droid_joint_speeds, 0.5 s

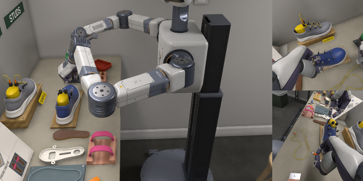R joints 85 52 -88 93 123 -68 -36, 500 -167 113, -32 7 -95, 26 97 -1, 0, tips 18 36 106, 19 53 107, 6 44 65, -10 42 58, -22 41 53. L joints 87 31 -75 105 69 -83 85, 549 19 193, -17 -33 -93, -97 -9 21, 4, tips 15 -33 124, 16 -60 125, 6 -44 74, -10 -40 66, -22 -39 60. Torso joints 629. Base. Camera 272 1180 870, -2 -84 -54, -100 3 -1

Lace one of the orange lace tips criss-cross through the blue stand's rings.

[0.14, 0.13, -0.14, 0.26, -0.26, 0.48, 0.81, 0.99, 0.000, 0.000, 0.000, 0.000, 0.000, 0.000, 0.000, 0.000, 0.000, 0.000, 0.000, 0.000, 0.000, 0.000, 0.000, 0.07, -0.20, -0.06, -0.28, 0.04, -0.05, -0.06, 0.96, 0.000, 0.000, 0.000, 0.000, 0.000, 0.000, 0.000, 0.000, 0.000, 0.000, 0.000, 0.000, 0.000, 0.000, 0.000, -0.004, 0.000, 0.000, 0.000]
